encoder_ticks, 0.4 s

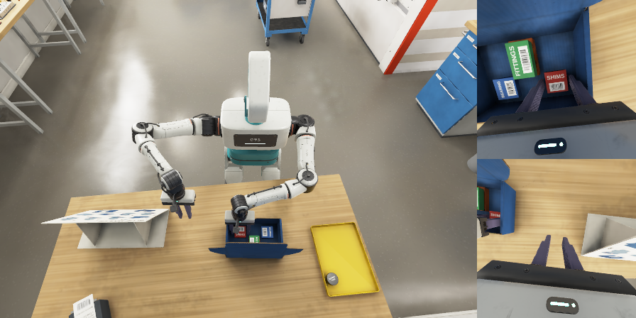R joints 131 58 -117 102 106 -87 41, 477 -313 960, 17 0 -99, 0 -100 0, 30. L joints 91 -2 -91 71 84 -87 73, 504 -68 822, 14 0 -99, 1 -100 0, 65. Torso joints 250. Base. Camera 823 -41 1960, -54 -3 -84, -3 100 -2
3534,2703,722,3212,3251,1062,2510,30,3085,2029,1016,2855,2999,1054,2881,65,250,0,0,2048

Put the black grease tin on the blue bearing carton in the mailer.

3534,2704,721,3213,3250,1062,2510,30,3104,2028,1027,2854,3014,1038,2879,65,250,0,0,2048
